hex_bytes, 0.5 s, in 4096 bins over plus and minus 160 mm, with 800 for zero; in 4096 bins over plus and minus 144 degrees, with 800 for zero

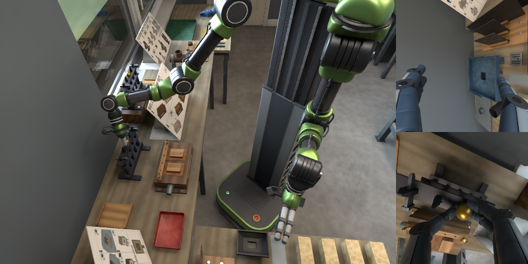R -434 1017 801, -2 100 7, -34 -7 94, 18, tips 0 -17 144, 12 17 146, -12 19 146. L 217 879 290, -38 56 -74, 18 83 53, 126, tips 0 75 145, 12 -74 147, -12 -74 147. Base. Camera 1214, -5 77 64, 100 6 0

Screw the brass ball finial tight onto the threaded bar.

7F38027F98018027BDCEE80074383980089482B8008C7838800800800800800800000800800800800800800800800800800800800
